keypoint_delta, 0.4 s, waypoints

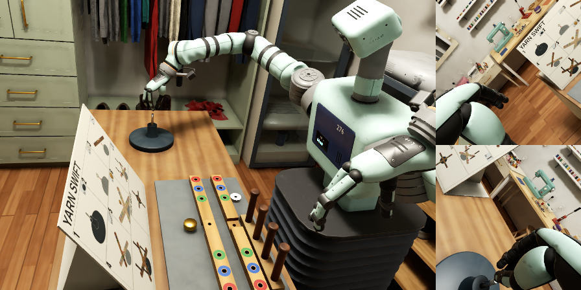R -155 481 1050, 0 100 0, -81 0 -59, 3, tips 12 32 104, 18 46 106, 3 47 105. L 199 254 310, 0 100 0, 97 0 24, 81, tips 13 10 103, 18 -89 104, 3 -90 105. Base. Camera 626, 6 50 87, 99 -13 0

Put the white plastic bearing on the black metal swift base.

R610532391512500544488500458t500479500i499522500m500520500 L500500499500500501500500501 B500500500
